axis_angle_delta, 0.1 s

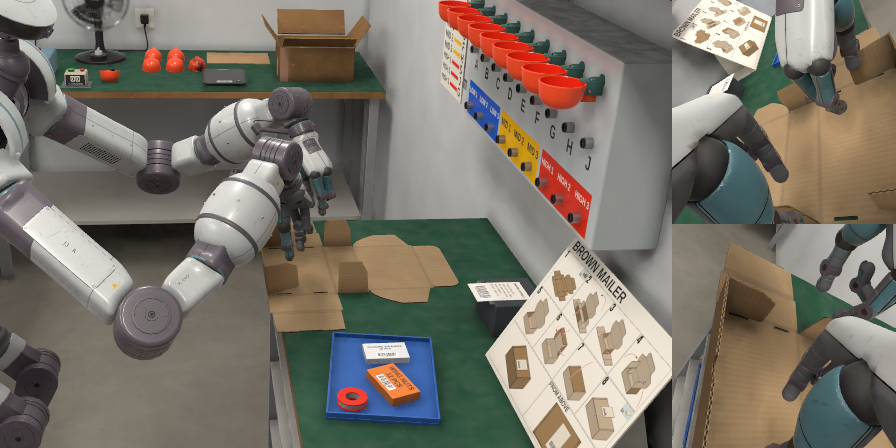R 731 -41 81, 7 -21 -98, 44 88 -15, 31, tips 21 23 154, 22 93 155, 9 55 92. L 797 120 116, 13 1 -99, -42 91 -5, 18, tips 21 -31 153, 23 -85 154, 9 -54 93. Base. Camera 543 -1820 952, 14 90 -41, 99 -14 4

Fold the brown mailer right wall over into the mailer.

right position: 0.3 0.0 -0.8; rotation: -0.25 -0.28 0.93 2.7; gripper: 3.1; thumb: 0.0 0.0 0.0; index: 0.0 0.0 0.0; middle: 0.0 0.0 0.0
left position: 2.4 -0.6 0.1; rotation: 0.17 -0.30 -0.94 9.1; gripper: 1.8; thumb: 0.0 0.0 0.0; index: 0.0 0.0 0.0; middle: 0.0 0.0 0.0
base: 0.0 0.0 0.0
